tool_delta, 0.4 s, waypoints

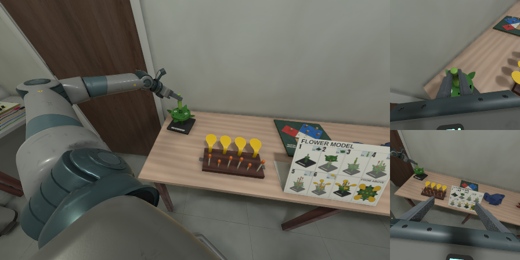R 467 36 -77, 4 62 78, 100 -2 -4, 128. L -103 436 746, 56 66 50, 66 1 -76, 19. Base. Head 39 44. Camera 1515, 0 70 72, 100 0 0

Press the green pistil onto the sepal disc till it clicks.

R500500500500500500500 L486501513500500500481
